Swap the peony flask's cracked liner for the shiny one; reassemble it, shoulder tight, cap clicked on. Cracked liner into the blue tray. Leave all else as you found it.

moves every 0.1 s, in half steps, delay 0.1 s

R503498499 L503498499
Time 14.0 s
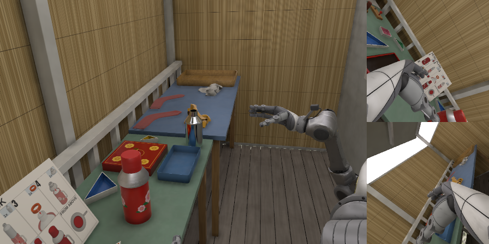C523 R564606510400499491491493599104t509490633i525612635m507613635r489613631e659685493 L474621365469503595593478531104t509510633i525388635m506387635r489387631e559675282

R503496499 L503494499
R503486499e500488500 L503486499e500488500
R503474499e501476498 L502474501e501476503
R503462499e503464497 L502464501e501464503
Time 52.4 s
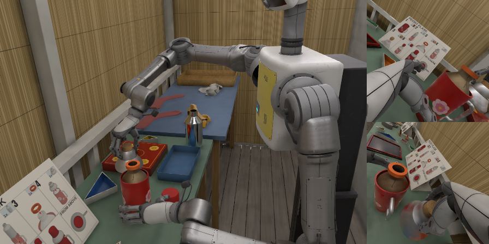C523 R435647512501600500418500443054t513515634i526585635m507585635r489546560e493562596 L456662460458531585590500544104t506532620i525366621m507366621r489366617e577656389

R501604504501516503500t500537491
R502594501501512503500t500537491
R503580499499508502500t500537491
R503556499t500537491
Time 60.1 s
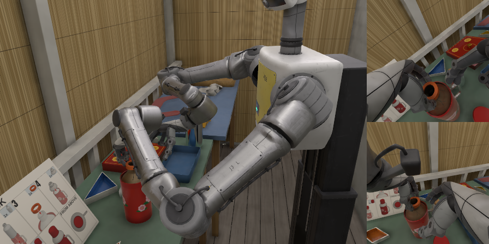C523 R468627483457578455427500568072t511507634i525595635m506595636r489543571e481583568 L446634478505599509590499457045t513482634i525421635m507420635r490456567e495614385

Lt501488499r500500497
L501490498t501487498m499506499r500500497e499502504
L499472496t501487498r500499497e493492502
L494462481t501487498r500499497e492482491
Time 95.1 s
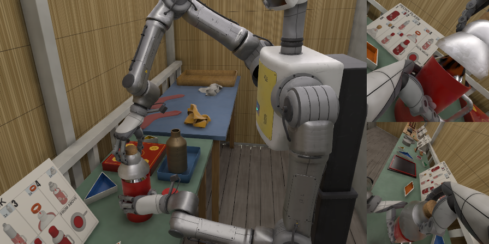C523 R446627477500600500432500427054t513514634i526584635m507585636r489547560e491503531 L447669479458531585590500544101t509510632i524389635m507396635r489396631e567660407

R502522501502500501500t501537491 Lt499465502
R502520501t501537491 Lt499465502
R500518500t501538491 Lt499465502
R500516500t501538491 Lt499465502
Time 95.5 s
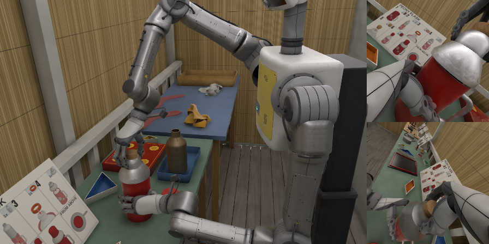C523 R446632477500600502432501427054t512513634i526583635m507584636r489547560e489507531 L446669479458531585590500544101t509510632i524389635m506396635r489396631e567660407

Rt501538491 Lt499465502i500520504
Rt501538491 Lt498466502
R503506499t501538491 Lt498466502
Rt501538491 Lt498466502m500514500
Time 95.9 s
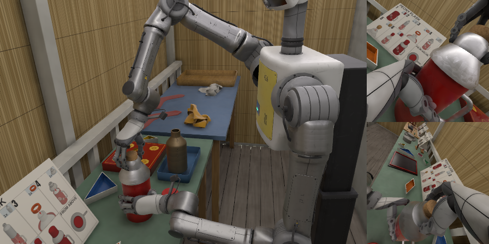C523 R446632477500600502432501427054t512513634i526583635m507584635r489547560e488508530 L446669479458531585590500544101t509510632i525390635m506396636r489396631e567660407

R503502499t501538491 Lt498466502
R503494499t501538491 Lt498466502
R504490501t501538491 Lt498466502
R506486506t501538491 Lt498466502i499519504
R508488507t501538491 Lt497466502
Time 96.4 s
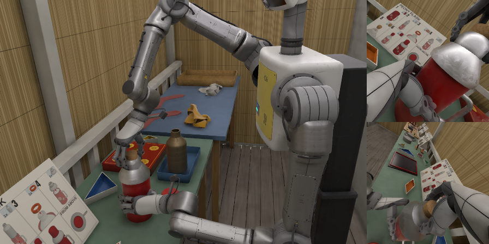C523 R446632477500600502432501427054t512513634i526583635m507584636r489547560e488507530 L446669479458531585590500544101t509510632i525390636m507396636r489396631e567660407

R506494506t501538491 Lt497466502
Rt501538491 Lt497466502
Rt501538491 Lt497466502i499521504
Rt501538491 Lt497466502
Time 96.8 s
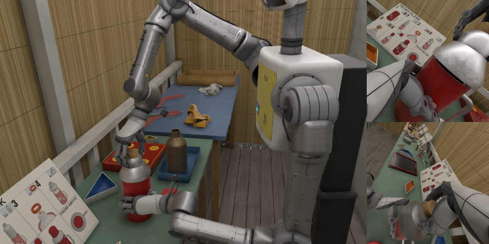C523 R447631478500600501432501427054t512513634i526583635m507584636r489547560e489506533 L446669479458531585590500544100t509510632i525391636m507396636r489396631e567660407

R504500501t501538491 Lt497466502i499520504
R506504502499500504500t501538491e493510508 Lt497466502i499518504
R505508504t501538491e490516518 Lt497466502
R503510503t501538491e489520515 Lt497466502
R501510503t501538491e492516506 Lt496466502
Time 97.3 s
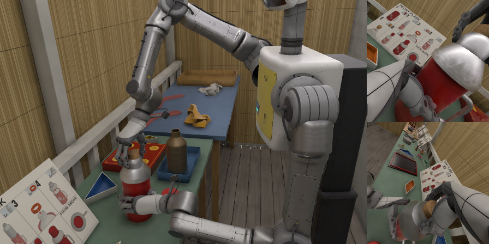C523 R447632478498600501432499427054t512513634i526583635m507584636r489547560e487509536 L446669479458531585590500544102t509510632i525388635m507396636r489396631e567660407

Rt501538491e494510498 Lt496466502
Rt501538491 Lt496466502
Rt501538491 Lt496466502
Rt501538491 Lt496466502
R504502501500508500500t501538491 Lt496466502
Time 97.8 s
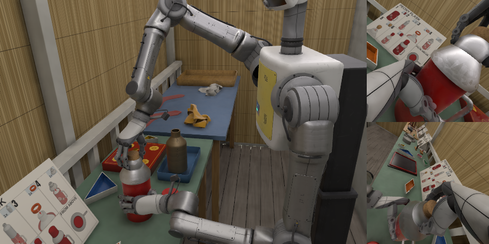C523 R447633478498600501432499427054t512513634i526583635m507584636r489547560e487509536 L447669479458531585590500544102t509510632i525388635m507396636r489396631e567660407

R504502501500528500500t501538491 Lt496466502
R504502501500548500500t501538491e497506484 Lt496466502
R503502499500566500500t501538491 Lt496466502
R503502499500582500500t501538491 Lt496466502
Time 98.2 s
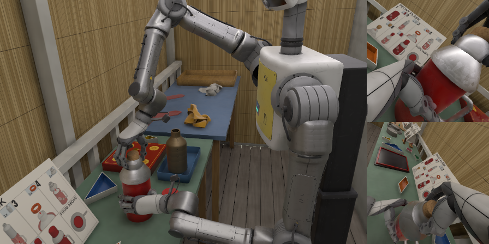C523 R447633478498600501413499451054t512513634i526583635m507584636r489547560e486510534 L447669479458531585590500544102t509510632i525388635m507396636r489396631e567660407

R503502499500594500500t501538491e497512440 Lt495466502
R503502499502600501500t501538491 Lt495466502i500520504
R503502499502604501500t501538491 Lt495466502
R503502499500604500500t501538491 Lt495466501
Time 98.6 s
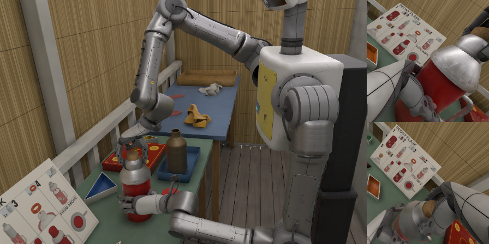C523 R447633479499600502402499520054t512513634i526583635m507584636r489547560e486513522 L447669479458531586590500544102t509511632i525388635m507397636r489396631e567660407

R502502501500604500500t501538491e491542446 Lt495466502
R502502501501604498500t501538491 Lt495466502
R501502498501604498500t501538491e479564474 Lt495466502
R501502498500602500500t501538491e470582494 Lt495466502
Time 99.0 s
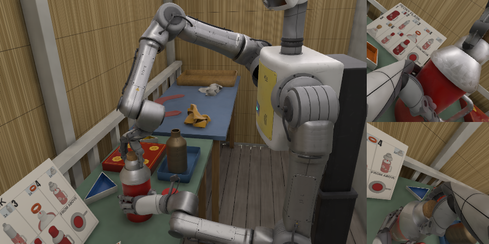C523 R447633479501600502435499576054t512513634i526583635m507584636r489547560e484519515 L446669479459531586590500544102t509511632i525388635m507397636r489396631e567660406

R502502501500602500500t501538491e466594506 Lt495466502
R501504503500604500500t501538491 Lt495466502
R501504503500604500500t501538491 Lt495466502
R502502501500604500500t501538491 Lt495466502
